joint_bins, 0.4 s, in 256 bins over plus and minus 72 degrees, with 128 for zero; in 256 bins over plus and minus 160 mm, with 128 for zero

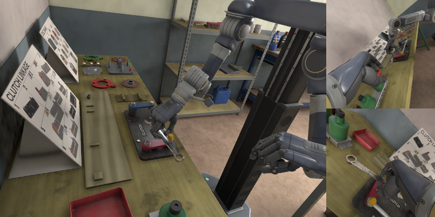R joints -11 25 -34 94 -6 -78 33, 486 56 83, 6 5 -100, 97 24 7, 5, tips 18 32 107, 19 60 109, 6 45 63, -10 43 56, -22 41 51. L joints 86 29 -35 102 94 -111 -60, 352 330 209, 26 -39 -88, -50 73 -47, 13, tips 15 -27 124, 16 -66 125, 6 -43 74, -10 -40 66, -21 -39 60. Torso joints 659. Base. Camera 741 543 527, -38 -77 -51, -92 36 15

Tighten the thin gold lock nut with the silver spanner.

124 127 126 125 126 135 130 0 128 128 128 128 128 128 128 128 128 128 128 128 128 128 128 128 128 128 128 128 128 128 34 128 128 128 128 128 128 128 128 128 128 128 128 128 128 128 128 128 128 128
